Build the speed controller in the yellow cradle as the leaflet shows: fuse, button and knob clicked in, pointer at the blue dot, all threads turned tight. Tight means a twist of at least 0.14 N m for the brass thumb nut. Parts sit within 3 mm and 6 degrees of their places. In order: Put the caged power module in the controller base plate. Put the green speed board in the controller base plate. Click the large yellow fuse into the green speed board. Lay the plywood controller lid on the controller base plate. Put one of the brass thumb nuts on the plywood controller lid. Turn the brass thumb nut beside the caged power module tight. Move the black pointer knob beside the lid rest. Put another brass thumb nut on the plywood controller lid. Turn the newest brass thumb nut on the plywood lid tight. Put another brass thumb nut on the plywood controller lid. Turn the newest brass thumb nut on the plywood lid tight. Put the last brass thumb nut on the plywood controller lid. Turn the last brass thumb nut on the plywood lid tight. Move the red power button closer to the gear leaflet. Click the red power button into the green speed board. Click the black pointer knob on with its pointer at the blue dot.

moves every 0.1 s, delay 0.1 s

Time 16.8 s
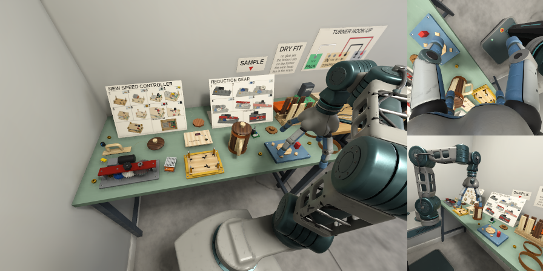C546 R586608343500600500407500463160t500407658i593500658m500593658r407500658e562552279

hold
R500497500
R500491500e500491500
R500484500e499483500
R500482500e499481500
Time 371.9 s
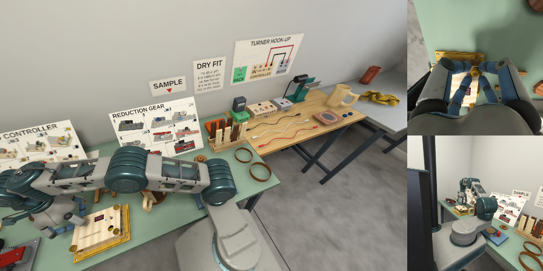C546 R378657292500600500524500597029t500476657i524500657m500524658r476500658e449587303

R500500500500445500500
R500500500500445500500e499503500
R500500500500444500500
R501500500500444500500
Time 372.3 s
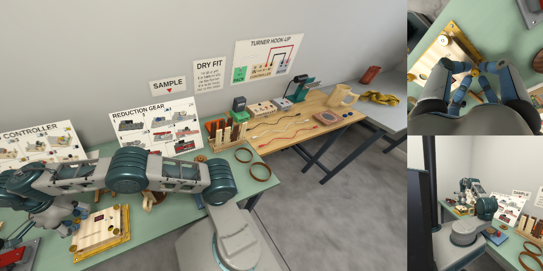C546 R378657292500600500446500584029t500476657i524500657m500524658r476500658e449588303

R500499500500445500500e498502500
R500499500500445499500
R500500500500445499500
R500500500500445500500e499503500
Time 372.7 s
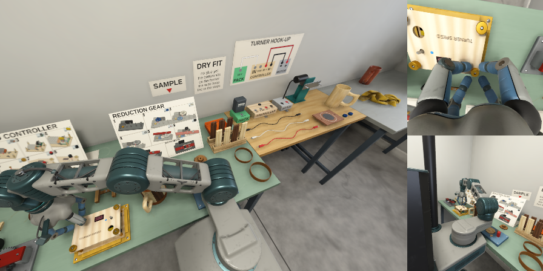C546 R378657292500600500402500518029t500476657i524500657m500524658r476500658e449589303

R500500500499445500500
R501500500500445500500
R500500500500445500500
R500500500500444500500e501504500
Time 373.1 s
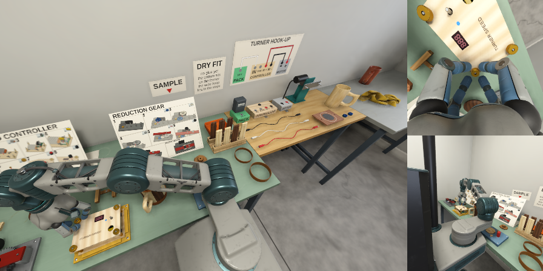C546 R378657292500600500419500441029t500476657i524500657m500524658r476500658e449590303

R500500500500444500500
R500500500500445500500
R500499499500445500500e499505499
R501500500500445500500
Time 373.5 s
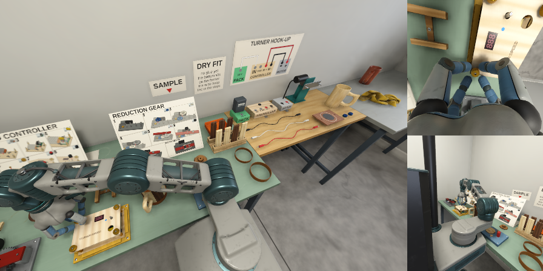C546 R378657292501600500488500401029t500476657i524500657m500524658r476500658e449590303

R501501500500445500500e501506501
R500500500499445500500
R500500500499448500500
R500501501500467500500
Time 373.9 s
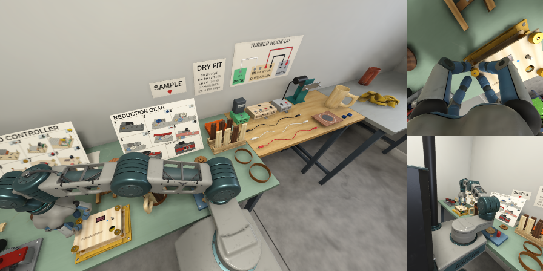C546 R378659292501600500564499423029t500476657i524500657m500524658r476500658e448595304

hold
R501499500500498501500
R500500500
hold
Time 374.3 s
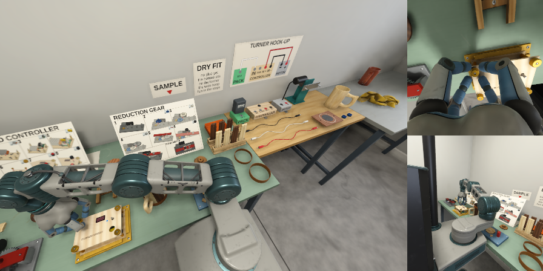C546 R378659292501600500584499445029t500476657i524500657m500524658r476500658e449597304

Rt500504500i496500500m500495500r505500500
hold
Rt500504500i496500500m500495500r505500500
Rt500504500i496500500m500495500r505500500
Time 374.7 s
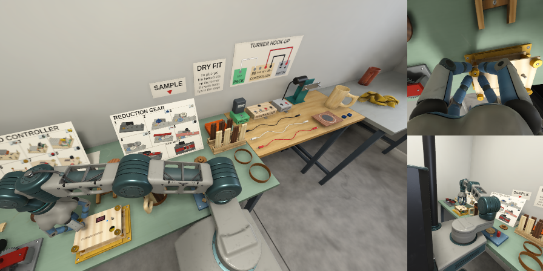C546 R378659292500600500584500445023t500479657i522500657m500521658r479500658e449597304

Rt500504500i496500500m500495500r505500500
Rt500504500i496500500m500497500r506500500
Rt500499500i498500500m500500499r500500499
Rt500503499i496500498m500494497r506500497
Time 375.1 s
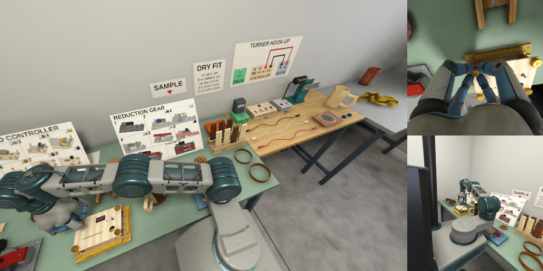C546 R378659292500600500583500445018t500482658i518500658m500518658r482500658e449597304

Rt500506497i491500495m500489494r511500494
Rt500508496i488500494m500486493r514500493
R500500500500504500500i491500495m500488494r512500494
R500500500500523500500t500505498i493500497m500491496r510500496
R500500500500543500500
R500500500500553500500t500505498i492500496m500490496r510500495
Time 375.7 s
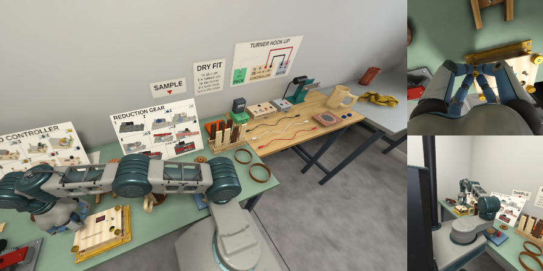C546 R378660292500600500575500434015t500483657i517500657m500517657r483500658e449596304

R500500500500555499500t500506497i491500495m500489495r511500494e500498499
R501501500500556499500t500507496i489500494m500488494r512500493
R501500500500555499500m500487494r513500494
R500500500500555500500r513500494e499497500
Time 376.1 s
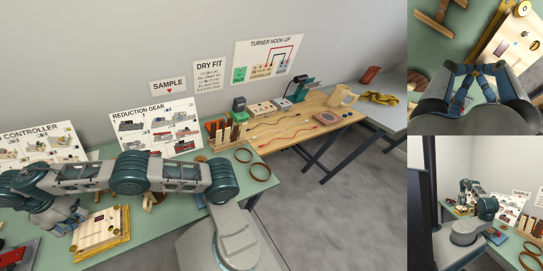C546 R378657292500600499506499400014t500483657i517500657m500516657r483500657e449592304

R500500500501555500500
R501500500501555500500m500488494
R501500500500555500500
R500500500500556500500
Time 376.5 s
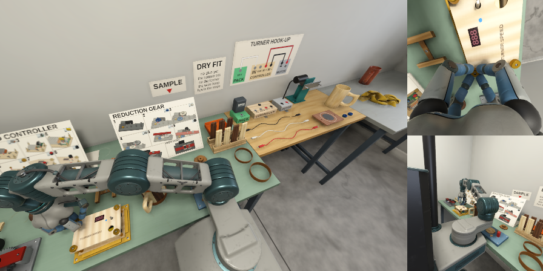C546 R378658292500600500432500427014t500483657i517500657m500516657r483500658e449590303

R500500500500556500500
R500500500500555500500
R501500500500555500500e500501502
R500500500500555500500
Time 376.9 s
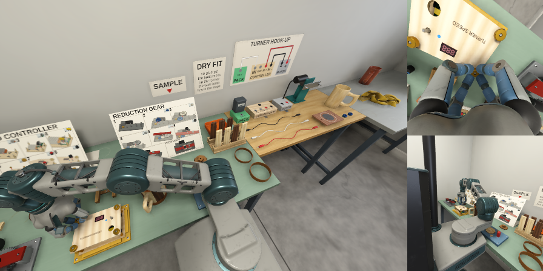C546 R378658292500600500400500499014t500483657i517500656m500516657r483500658e449589303

R500500500500555500500
R500500500500555500500
R500500500500556500500
R500500500500556500500
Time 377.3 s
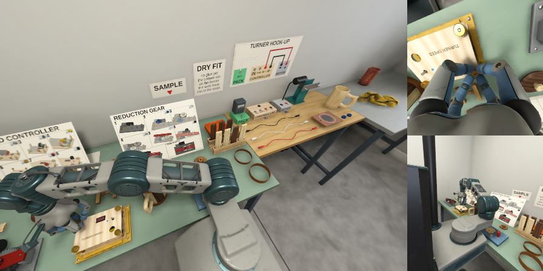C546 R378660292501600501431500572014t500483657i517500656m500516657r483500658e449591303

R500500500500555500500e500501501
R500500500500555501500
R500500500500555501500
R500500500500555500500
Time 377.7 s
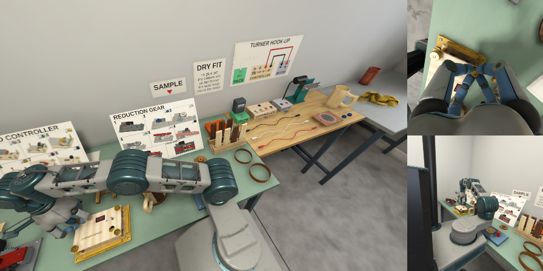C546 R378659292501600500505500600014t500483657i517500656m500516657r483500658e449590303

R500500500500555500500e501502501
R500500500500556500500
R500500500500552500500
R500500500500533500500
